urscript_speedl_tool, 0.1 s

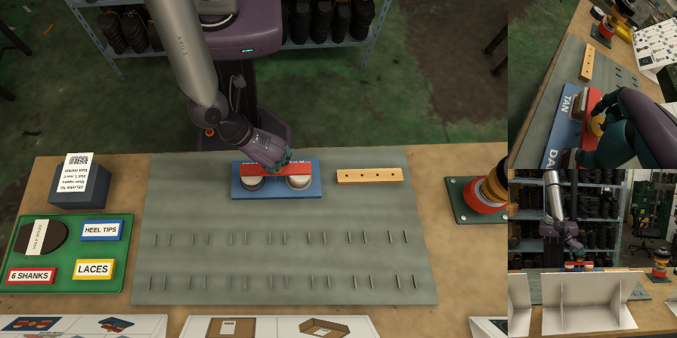R -3 668 311, 0 100 1, 97 0 -26, 35, tips 15 13 124, 15 84 126, 7 44 74, -10 40 66, -21 39 60. Base. Camera 1634, -6 92 39, 100 7 0

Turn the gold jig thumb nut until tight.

speedl(in_tool([-0.053, -0.010, -0.003, 0.00, 0.00, 0.00]), a=5)
rq_move(161)
set_thumb([0.000, 0.000, 0.000])
set_index([0.000, 0.000, 0.000])
set_middle([0.000, 0.000, 0.000])
set_ring([0.000, 0.000, 0.000])
set_little([0.000, 0.000, 0.000])
set_base([0.000, 0.000, 0.00])
